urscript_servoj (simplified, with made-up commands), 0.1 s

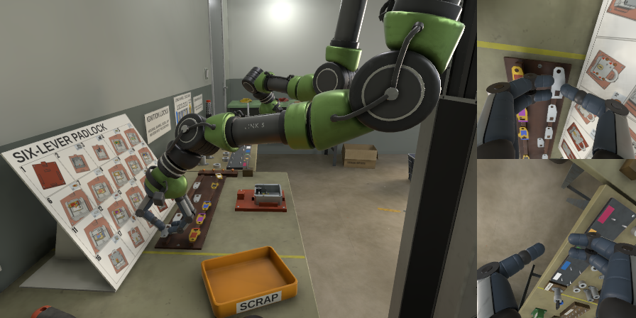R joints 46 2 94 -40 -102 -85, 296 -542 108, 0 0 -100, 85 53 0, 32, tips 0 -25 130, 12 24 131, -12 24 131. L joints -24 6 75 -27 -43 -140, 540 57 30, 7 1 -100, 100 3 7, 9, tips 0 14 129, 12 -12 130, -12 -13 130. Torso joints 816. Base. Camera 330 602 372, 8 -95 -30, -100 -8 -2
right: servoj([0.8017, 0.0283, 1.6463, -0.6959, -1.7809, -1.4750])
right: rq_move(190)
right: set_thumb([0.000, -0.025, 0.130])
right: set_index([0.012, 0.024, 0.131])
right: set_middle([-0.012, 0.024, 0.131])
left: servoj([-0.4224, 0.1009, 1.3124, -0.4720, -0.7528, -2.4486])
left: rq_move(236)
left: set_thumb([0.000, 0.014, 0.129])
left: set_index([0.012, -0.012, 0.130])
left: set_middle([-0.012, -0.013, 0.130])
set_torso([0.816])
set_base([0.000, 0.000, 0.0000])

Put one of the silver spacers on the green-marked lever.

right: rq_move(189)
right: set_thumb([0.000, -0.025, 0.129])
right: set_index([0.012, 0.025, 0.131])
right: set_middle([-0.012, 0.025, 0.131])
left: servoj([-0.4264, 0.0951, 1.3340, -0.4670, -0.7688, -2.4543])
left: rq_move(255)
left: set_thumb([0.000, 0.010, 0.127])
left: set_index([0.012, -0.008, 0.128])
left: set_middle([-0.012, -0.011, 0.129])
